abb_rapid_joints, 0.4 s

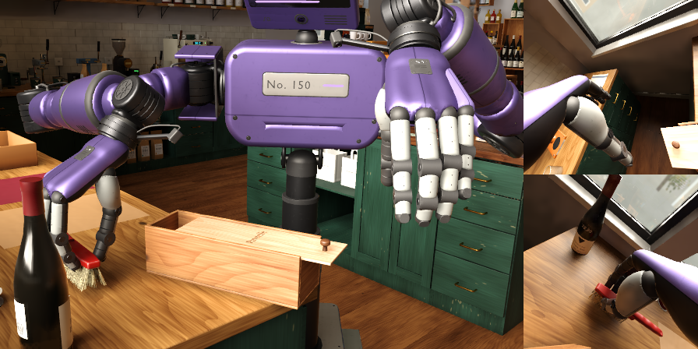R joints 85 50 -75 106 -132 102 -88, 823 -446 74, 1 0 -100, 72 -70 0, 30, tips 28 54 217, 36 111 219, 7 110 220, -22 107 213, -49 109 191. L joints 88 18 -52 80 45 -99 45, 935 148 264, 0 0 -100, -100 0 0, 168, tips 26 19 216, 37 -182 218, 7 -183 219, -22 -184 213, -49 -181 180. Torso joints 417. Camera 1813 -31 515, -97 -6 -25, -6 100 2
T_ROB_R: MoveAbsJ [85.2,49.7,-75.3,105.6,-131.5,102.1,-88.1], vmax, fine, tool0;
T_ROB_R: g_MoveTo 29.7;
T_ROB_R: Set_thumb [27.9,54.4,217.0];
T_ROB_R: Set_index [36.4,111.0,219.4];
T_ROB_R: Set_middle [7.2,109.5,219.6];
T_ROB_R: Set_ring [-21.6,107.2,212.7];
T_ROB_R: Set_little [-48.5,108.9,191.0];
T_ROB_L: MoveAbsJ [87.7,17.7,-52.3,80.5,45.1,-99.5,44.6], vmax, fine, tool0;
T_ROB_L: g_MoveTo 168.0;
T_ROB_L: Set_thumb [26.4,18.5,216.2];
T_ROB_L: Set_index [36.8,-182.4,218.3];
T_ROB_L: Set_middle [7.0,-183.0,219.2];
T_ROB_L: Set_ring [-21.9,-184.0,212.7];
T_ROB_L: Set_little [-49.0,-180.9,180.0];
Set_torso [416.6];

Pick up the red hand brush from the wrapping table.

T_ROB_R: MoveAbsJ [88.3,49.2,-73.9,104.9,-129.0,105.0,-90.0], vmax, fine, tool0;
T_ROB_R: g_MoveTo 14.9;
T_ROB_R: Set_thumb [28.0,82.6,207.9];
T_ROB_R: Set_index [35.8,93.4,214.3];
T_ROB_R: Set_middle [7.8,101.0,216.0];
T_ROB_R: Set_ring [-21.1,102.8,211.1];
T_ROB_R: Set_little [-48.4,109.7,191.1];
